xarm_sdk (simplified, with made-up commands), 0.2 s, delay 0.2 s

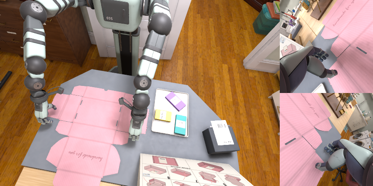R 672 -206 46, -16 -1 -99, 99 1 -16, 50, tips 13 8 105, 18 71 106, 3 70 105, -10 71 102. L 673 201 50, -16 -1 -99, -99 0 16, 50, tips 13 -8 105, 18 -71 106, 3 -70 105, -10 -71 102. Base. Camera 856 226 765, -47 -3 -88, -16 99 5
right.set_servo_cartesian([671.7, -205.9, 45.8, -170.8, 0.4, 90.4])
right.set_gripper_position(525)
right.move_thumb(12.7, 8.1, 104.5)
right.move_index(17.6, 70.6, 105.5)
right.move_middle(3.4, 70.5, 105.3)
right.move_ring(-10.4, 71.2, 102.2)
left.set_servo_cartesian([673.3, 200.9, 49.6, 170.6, -0.5, -90.2])
left.set_gripper_position(524)
left.move_thumb(12.8, -8.2, 104.5)
left.move_index(17.6, -70.6, 105.5)
left.move_middle(3.5, -70.4, 105.3)
left.move_ring(-10.4, -71.4, 102.2)
base.move(0.0, 0.0, 0.0)

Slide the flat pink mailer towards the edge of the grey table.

right.set_servo_cartesian([652.7, -207.1, 10.6, -170.7, 0.4, 90.4])
right.set_gripper_position(529)
right.move_thumb(12.9, 8.0, 104.5)
right.move_index(17.6, 70.8, 105.5)
right.move_middle(3.4, 70.6, 105.3)
right.move_ring(-10.4, 71.0, 102.2)
left.set_servo_cartesian([654.9, 206.3, 14.4, 170.5, -0.5, -90.2])
left.set_gripper_position(528)
left.move_thumb(13.0, -8.0, 104.5)
left.move_index(17.6, -70.8, 105.5)
left.move_middle(3.5, -70.5, 105.3)
left.move_ring(-10.4, -71.2, 102.1)
